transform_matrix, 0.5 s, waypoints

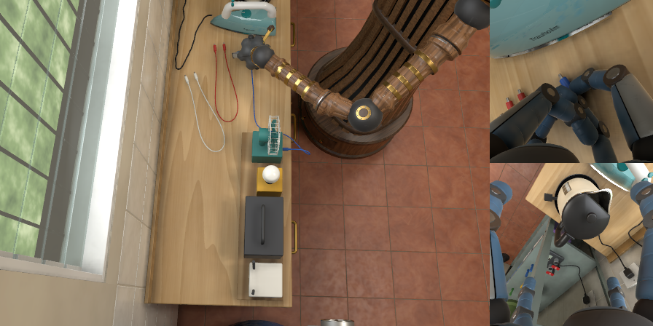R 333 -511 345, 5 0 -100, 75 -66 4, 195, tips 0 -110 179, 109 0 179, 0 109 179, -109 0 179. L 557 -272 5, -19 -60 -78, -95 31 0, 6, tips 0 10 164, -26 0 111, -2 -15 160, 16 0 142. Base. Camera 1139 537 1560, -18 -25 -95, -83 56 1
right matrix: 0.660 0.749 0.054 0.333 0.750 -0.661 0.004 -0.511 0.039 0.038 -0.999 0.345; gripper: 0.195; thumb: 0.000 -0.110 0.179; index: 0.109 0.000 0.179; middle: 0.000 0.109 0.179; ring: -0.109 0.000 0.179
left matrix: -0.237 -0.952 -0.194 0.557 -0.743 0.306 -0.596 -0.272 0.626 0.003 -0.780 0.005; gripper: 0.006; thumb: 0.000 0.010 0.164; index: -0.026 0.000 0.111; middle: -0.002 -0.015 0.160; ring: 0.016 0.000 0.142
base: 0.000 0.000 0.000

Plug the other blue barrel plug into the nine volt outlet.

right matrix: 0.660 0.749 0.054 0.333 0.750 -0.661 0.003 -0.511 0.038 0.039 -0.999 0.345
left matrix: -0.237 -0.952 -0.193 0.557 -0.743 0.306 -0.595 -0.271 0.626 0.002 -0.780 0.003; gripper: 0.000; thumb: 0.000 -0.009 0.153; index: -0.026 0.000 0.114; middle: 0.000 -0.003 0.151; ring: 0.023 0.000 0.134
